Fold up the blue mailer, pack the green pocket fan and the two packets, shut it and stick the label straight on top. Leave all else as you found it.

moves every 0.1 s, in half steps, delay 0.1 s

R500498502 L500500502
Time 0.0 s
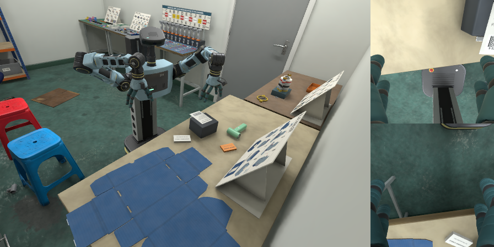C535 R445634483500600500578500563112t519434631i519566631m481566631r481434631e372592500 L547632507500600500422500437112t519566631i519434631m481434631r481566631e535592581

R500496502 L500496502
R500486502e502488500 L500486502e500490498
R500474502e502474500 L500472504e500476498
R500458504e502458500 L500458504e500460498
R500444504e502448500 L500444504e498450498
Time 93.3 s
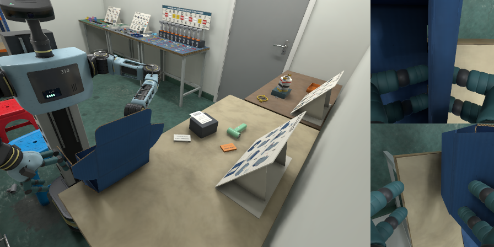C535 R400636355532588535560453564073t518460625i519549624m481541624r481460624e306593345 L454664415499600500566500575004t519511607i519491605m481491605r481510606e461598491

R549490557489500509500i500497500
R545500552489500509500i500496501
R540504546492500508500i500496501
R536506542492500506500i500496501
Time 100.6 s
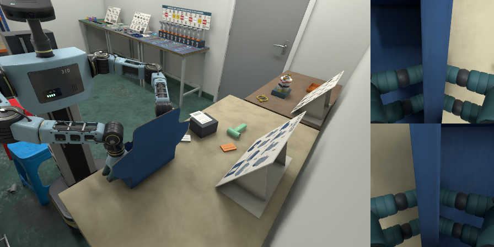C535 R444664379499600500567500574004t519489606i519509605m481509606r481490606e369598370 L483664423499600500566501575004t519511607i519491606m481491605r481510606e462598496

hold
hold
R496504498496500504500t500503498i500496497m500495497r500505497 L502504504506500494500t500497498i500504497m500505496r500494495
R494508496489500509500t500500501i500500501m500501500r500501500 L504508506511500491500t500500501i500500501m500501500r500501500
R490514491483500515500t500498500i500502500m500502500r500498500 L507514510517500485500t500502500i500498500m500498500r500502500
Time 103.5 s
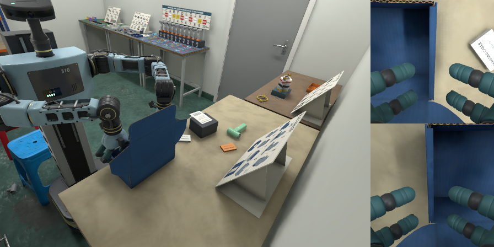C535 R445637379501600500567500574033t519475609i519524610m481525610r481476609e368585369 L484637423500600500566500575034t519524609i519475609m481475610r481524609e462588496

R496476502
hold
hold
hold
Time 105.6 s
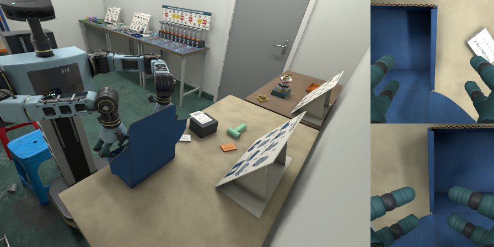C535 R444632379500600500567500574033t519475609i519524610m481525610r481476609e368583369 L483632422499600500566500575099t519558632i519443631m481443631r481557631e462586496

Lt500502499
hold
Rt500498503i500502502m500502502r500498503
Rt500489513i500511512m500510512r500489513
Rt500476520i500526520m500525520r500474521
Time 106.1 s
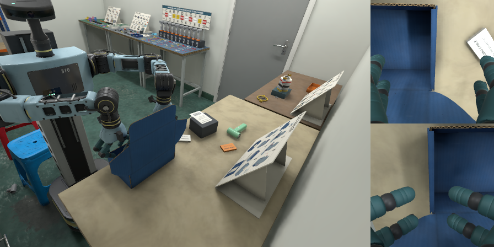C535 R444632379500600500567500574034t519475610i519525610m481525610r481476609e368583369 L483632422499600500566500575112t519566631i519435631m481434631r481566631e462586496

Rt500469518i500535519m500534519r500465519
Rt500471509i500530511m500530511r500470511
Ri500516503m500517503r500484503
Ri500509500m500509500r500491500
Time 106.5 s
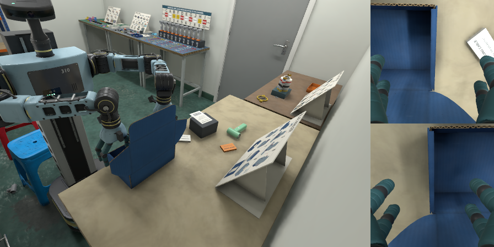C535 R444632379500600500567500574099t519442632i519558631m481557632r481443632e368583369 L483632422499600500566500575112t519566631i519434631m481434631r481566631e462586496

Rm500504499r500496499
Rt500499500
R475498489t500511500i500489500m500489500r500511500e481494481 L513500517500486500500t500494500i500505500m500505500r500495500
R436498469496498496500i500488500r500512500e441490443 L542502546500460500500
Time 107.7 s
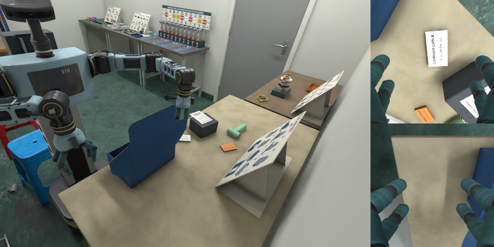C535 R415632364509599494566499575062t519463631i519541631m481539631r481462631e336581348 L505634445500600500504500600104t519560631i519440631m481440631r481560631e462587508

Ri500495500m500496500r500503500
Rt500506499i500493499m500492499r500509499
Rt500501500i500498500m500498500r500502500 L498498500500500500500
hold
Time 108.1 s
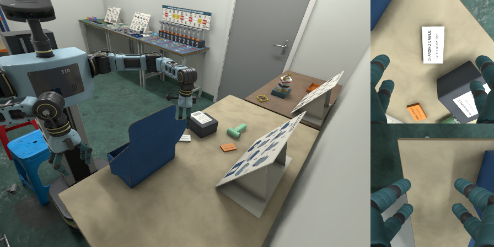C535 R413632363508599494566500576050t519467631i519533631m481534631r481467631e334582348 L506634446500600500500500600104t519560631i519440631m481440631r481560631e462587509

Rm500501500
hold
hold
L496536502t500496500i500504500m500504500r500496500e500504500
L496572504
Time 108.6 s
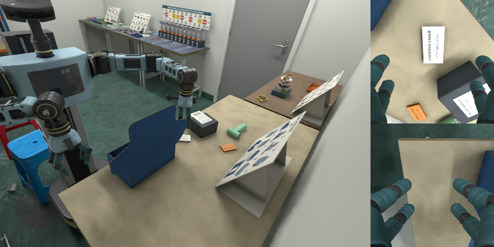C535 R413632363508599494566500576049t519467631i519533631m481533631r481468631e334581348 L506634446500600500500500600104t519560631i519440631m481440631r481560631e462587509

L498604504t500496500i500504500m500504500r500496500
L498614504t500496500i500504500m500504500r500496500
L498612504t500496500i500504500m500504500r500496500
L498604504t500496500i500504500m500504500r500496500
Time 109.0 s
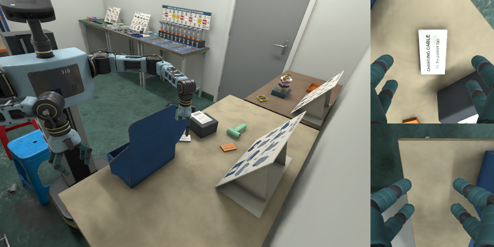C535 R413632363508599494566500576049t519467631i519533631m481533631r481468631e334582348 L506649446500600500500500600093t519555631i519445631m481445632r481554631e462591509

L496588502t500496500i500504500m500504500r500496500
L496568502t500496500i500504500m500504500r500496500
L496542502t500496500i500504500m500504500r500496500
L498522502t500496500i500504500m500504500r500496500
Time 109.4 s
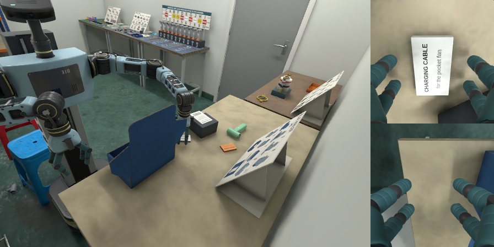C535 R413632363508599494566500576049t519467631i519533631m481533631r481468631e334582348 L506663446500600500500500600084t519550631i519450631m481450631r481550631e462596509

Lt500496500i500504500m500504500r500496500
Lt500496500i500504500m500504500r500496500
L498498500t500496500i500504500m500504500r500496500
Lt500496500i500504500m500504500r500496500
Lt500495500i500504500m500504500r500496500
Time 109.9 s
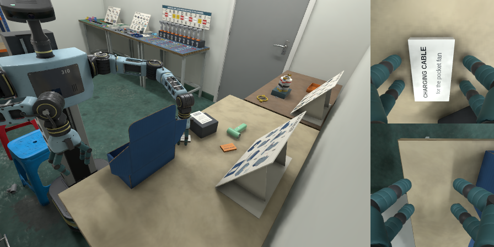C535 R413632363508599494566500576049t519467631i519533631m481533631r481468631e334582348 L506665447500600500500500600073t519544631i519455631m481455631r481545631e462597509

Lt500495500i500504500m500504500r500496500
Lt500495500i500504500m500504500r500496500
Lt500495500i500504500m500504500r500496500
Lt500495500i500505500m500504500r500495500
Lt500495500m500504500
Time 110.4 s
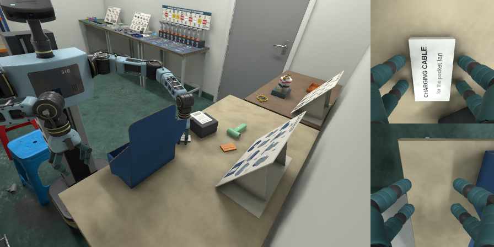C535 R413632363508599494566500576049t519467631i519533631m481533631r481468631e334582348 L506665447500600500500500600059t519536631i519461631m481461631r481539631e462597508

Lt500495500i500505500m500505500r500495500
Lt500495500i500505500m500505500r500495500
Lt500495500i500505500m500505500r500495500
Lt500495500i500505500m500505500r500495500
L498492500t500498500i500505500m500505500r500495500
L498482500t500500499i500500499m500505500r500495500
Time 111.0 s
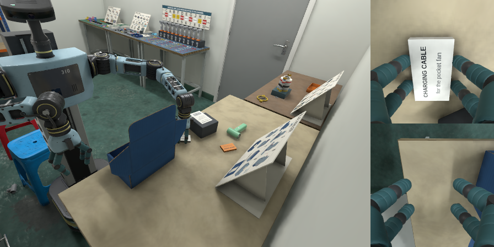C535 R413632363508599494566500576049t519467631i519533631m481533631r481468631e334582348 L506665447500600500500500600047t519531631i519467631m481467632r481532631e462597508

L498466500t500496499i500506499m500506499r500494499
L498452502t500487497i500519496m500518496r500482496
L496458502t500479494i500531490m500530490r500470490
Lt500477493i500534488m500534487r500467487
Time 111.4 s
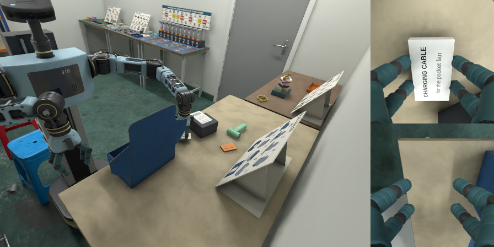C535 R413632363508599494566500576049t519467631i519533631m481533631r481468631e334582348 L506660447500600500500500600044t519529631i519469631m481469631r481530631e462596509

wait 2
Lr500469488
L498498500
L498490500
L498454500
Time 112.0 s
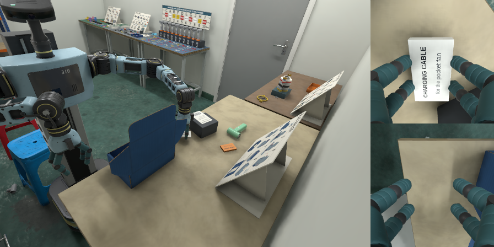C535 R413632363508599494566500576049t519467631i519533631m481533631r481468631e334582348 L506658447500600500500500600043t519528630i519469631m481470631r481529631e462595509

L496412498e502466498
L490380491500498500500e500452492
L477372481500492500500
L452396455502472500500
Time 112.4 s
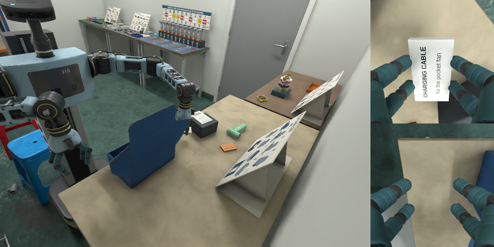C535 R413632363508599494566500576049t519467631i519533631m481533631r481468631e334581348 L506648446500600500500500600043t519528630i519469631m481470631r481529631e462591510

L427426430502450500500
L409456409502434500500
L399476399500428500500
L393486394500426502500e498492430
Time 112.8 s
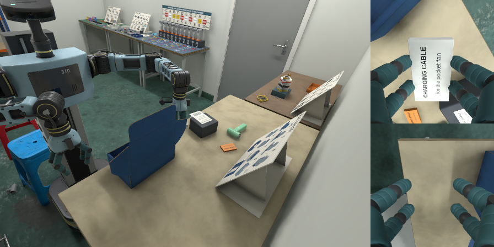C535 R413632363508599494566500576049t519467631i519533631m481533631r481468631e334582348 L498635438501600500479500598043t519528630i519469631m481470631r481529631e462586505

L391490394498424502500e494488428
L391492394498424502500
L397492401498428500500
L422494426500448500500
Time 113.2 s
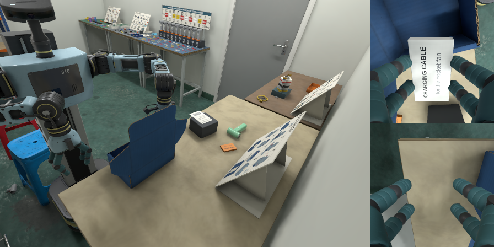C535 R413632363508599494566500576049t519467631i519533631m481533631r481468631e334582348 L482633421500600500443500582043t519528630i519469631m481470631r481529631e462585495

hold
hold
hold
L498500502498498500500
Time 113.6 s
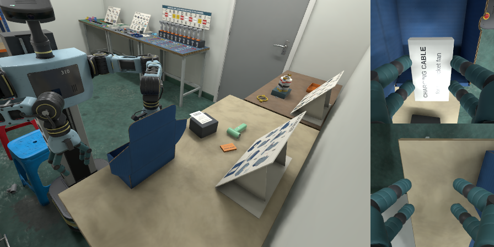C535 R413632363508599494566500576049t519467631i519533631m481533631r481468631e334582348 L472632412500600501426500568043t519528630i519469631m481470631r481529631e460584487

hold
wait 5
L500498502
hold
hold
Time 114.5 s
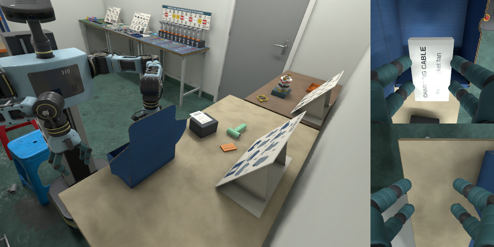C535 R413632363508599494566500576049t519467631i519533631m481533631r481468631e334582348 L472632412500600500426500567043t519528630i519469631m481470631r481529631e460584487

hold
L498536502
L498574502
L498606502
L498618502
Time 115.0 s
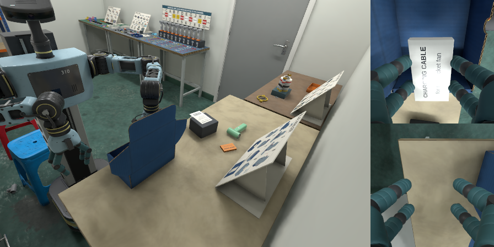C535 R413632363508599494566500576049t519467631i519533631m481533631r481468631e334582348 L472638412500600500426500567043t519528630i519469631m481470631r481529631e460586487

L498616502e500544494
L498610502
L498592502
L498572502
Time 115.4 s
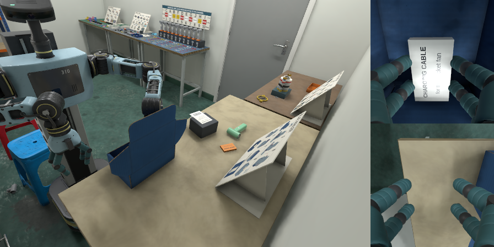C535 R413632363508599494566500576049t519467631i519533631m481533631r481468631e334582348 L472656412500600501426500567043t519528630i519469631m481470631r481529631e461593487

L498544502
hold
hold
hold
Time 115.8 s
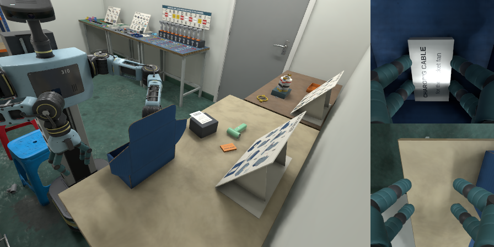C535 R413632363508599494566500576049t519467631i519533631m481533631r481468631e334582348 L472664412500600500426500567043t519528630i519469631m481470631r481529631e460597487

hold
R470498468i500499500 L500500502t500484496i500526492m500526492r500476492
R441498435 Lt500495499i500509498m500509498r500492498
R417498408e407506483 Lt500501500i500499500m500499500r500501500
R409500401e405506487 L496490500t500503500i500497500m500497500r500503500
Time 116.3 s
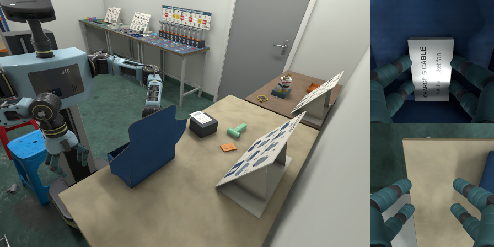C535 R410632360508599494566500576049t519467631i519533631m481533631r481468631e331582347 L473664412500600500426500567044t519529630i519469631m481469631r481529631e460597487

R430500424 L496458500t500504500i500495500m500495500r500504500
L498418502t500510500i500491500m500492500r500509500
L500386502i500493500
L500370502t500505500i500497500m500496500r500505500
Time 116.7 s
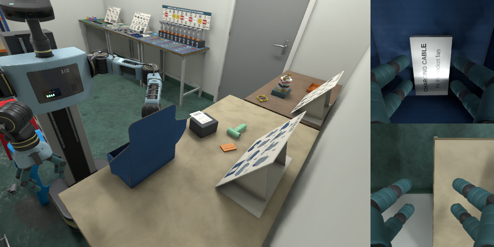C535 R399632347508599494565499576049t519467631i519532631m481533631r481468631e318583345 L472659411500600500426500567055t519534631i519463631m481464631r481534631e461595487

L500364502m500499500
L500368506e496444498
L511402523500502500500
L524444541502506500500
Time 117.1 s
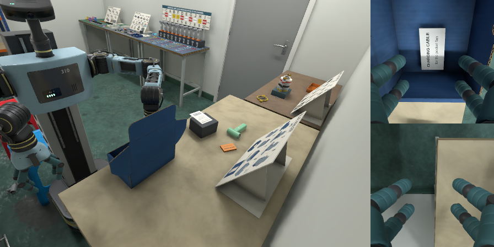C535 R398632346508599494566500576049t519467631i519532631m481533631r481468631e317583345 L473639412501600500426501567063t519539631i519460631m481460631r481539631e461588488

L535478558502508502500
L541494566502510502500
R500498502 L542500570500510500500
L542500570500510500500
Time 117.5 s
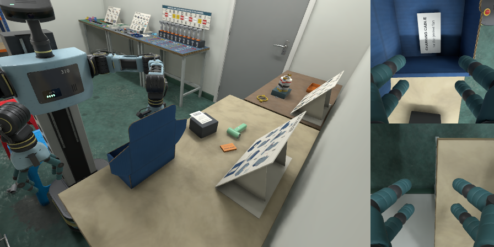C535 R398632346508599494566500576049t519467631i519532631m481533631r481468631e317583345 L477633419500600500428500569063t519539631i519460631m481460631r481539631e461585494

L542500570500510500500
L542500570500508500500
L542502570500508500500
L540502570502508500500e498498548
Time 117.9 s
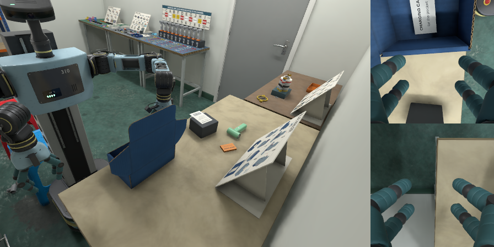C535 R398632346508599494566500576049t519467631i519532631m481533631r481468631e317583345 L484633429500600500432500573063t519539631i519460631m481460631r481539631e462586503

L540502570502510500500
L541502568502510500500
L543502568500510500500
L543502568500510498500
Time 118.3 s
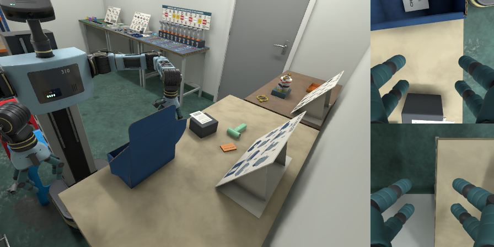C535 R398632346508599494566500576049t519467631i519532631m481533631r481468631e317583345 L490633440500600500436500576063t519539631i519460631m481460631r481539631e462586511

L542500570500510498500
L542500570500508498500
L541500568500508500500
L541502568500508500500
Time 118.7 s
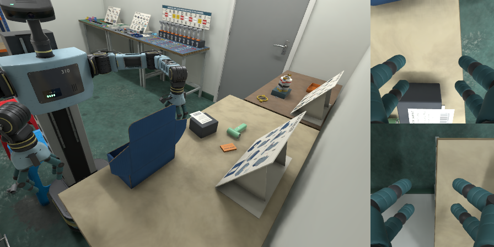C535 R398632346508599494566500576049t519467631i519532631m481533631r481468631e317583345 L497634450500600500440500580063t519539631i519460631m481460631r481539631e461587517

L541502568502510500500
L541502568502510500500
L542500570502510500500
L540500570500510500500
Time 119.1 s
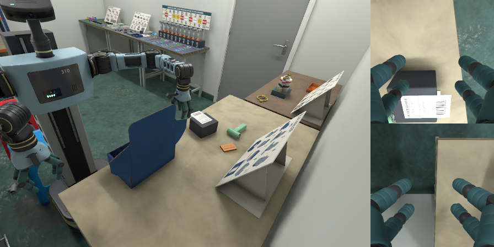C535 R398632346508599494566500576049t519467631i519532631m481533631r481468631e317583345 L504634460500600500444500583063t519539631i519460631m481460631r481539631e459588523

L542500570500510498500
L539500566500508498500e493496520
L528500547
hold
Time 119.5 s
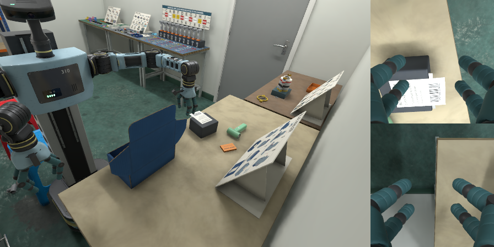C535 R398632346508599494566500576049t519467631i519532631m481533631r481468631e317583345 L510634471500600500448500585063t519539631i519460631m481460631r481539631e458588527

L505500512
hold
hold
hold
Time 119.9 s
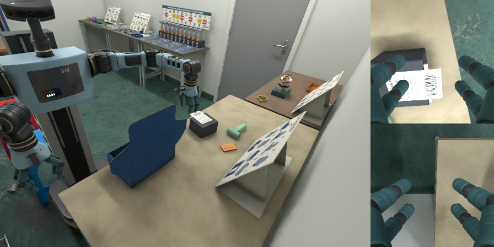C535 R398632346508599494566500576049t519467631i519532631m481533631r481468631e317583345 L512635474500600500449500586063t519539631i519460631m481460631r481539631e457588528

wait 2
L496498498500502500500
R498498500
hold
L496498500500500500500
hold
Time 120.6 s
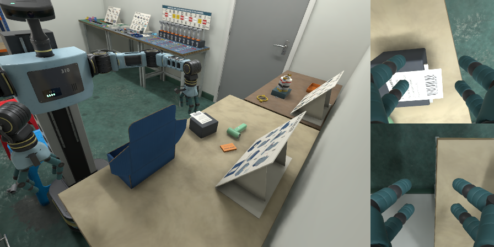C535 R398632346508599494566500576049t519467631i519532631m481533631r481468631e317583345 L512634474500600500449500586063t519539631i519460631m481460631r481539631e458588528

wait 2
L498498500 B503502498
B510508494
B521516487
R506502500 B532524480
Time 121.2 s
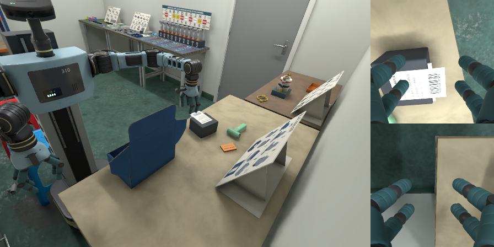C535 R399632345508599493566499575049t519467631i519532631m481533631r481468631e319583345 L515634472501600500450500587063t519539631i519460631m481460631r481539631e460588527

B542531475
B548536471
B552538469
B552538468
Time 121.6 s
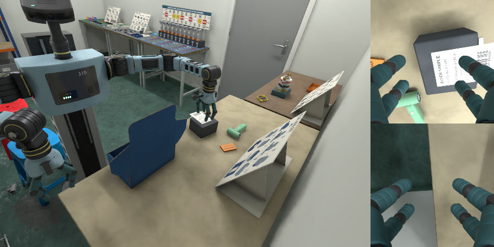C535 R413632339507600493572500570049t519467631i519532631m481533631r481468631e330583345 L537635457500600500457500590063t519539631i519460631m481460631r481539631e483588516

B550536470
B545533473
B537528478
B527520483
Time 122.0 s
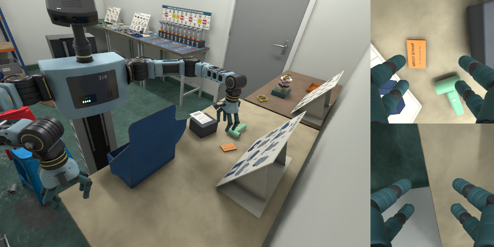C535 R426632331506600492577500563049t519467631i519532631m481533631r481468631e345583344 L560635438500600500464500593063t519539631i519460631m481460631r481539631e512588502

B515512490
hold
hold
hold
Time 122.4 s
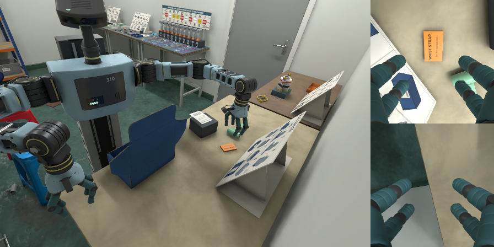C535 R430632329506599492579500561049t519467631i519532631m481533631r481468631e350583344 L566634433500600500467500594063t519539631i519460631m481460631r481539631e523588496

hold
hold
hold
hold
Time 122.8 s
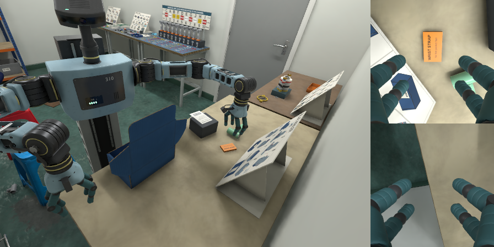C535 R430632329506600492579500562049t519467631i519532631m481533631r481468631e350583344 L566635433500600500467500594063t519539631i519460631m481460631r481539631e522588496

hold
L498534502t500501501m500499500r500501500
L498572504500502500500
L500604506
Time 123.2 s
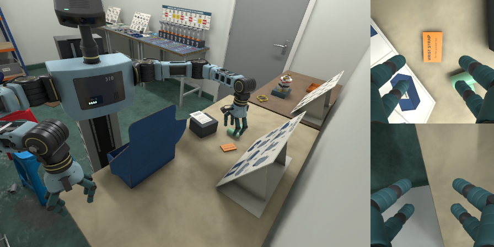C535 R429632329506599492579500562049t519467631i519532631m481533631r481468631e350583344 L566636433500600500467500594064t519540631i519460631m481460631r481539631e522588496

L498614506
L498610506
L498602504
L498584502
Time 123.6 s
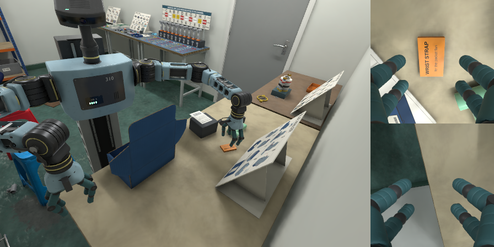C535 R430632329506599492579500562049t519467631i519532631m481533631r481468631e350583344 L566654434500600500468499595064t519540631i519460631m481460631r481540631e522592496

L498564502
L498540502
hold
hold
